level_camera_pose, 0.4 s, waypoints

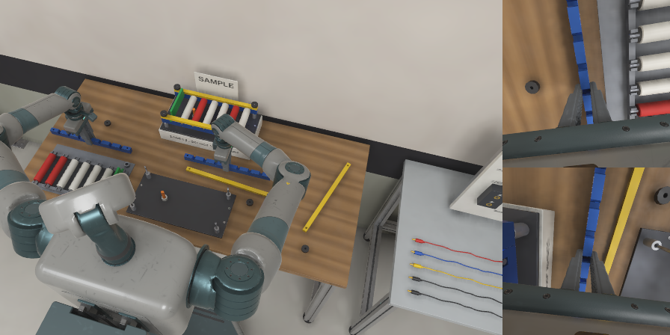R -79 1401 854, 0 100 0, -27 0 -96, 16. L -641 1400 975, 0 100 0, -27 0 -96, 16. Base. Camera 2235, 1 86 52, 100 -1 0
R480850463500600500473500404016 L340850494500600500473500404016 B500500500

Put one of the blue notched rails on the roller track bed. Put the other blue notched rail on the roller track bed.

R501835458500600500473500404000 L352831482500600500473500404000
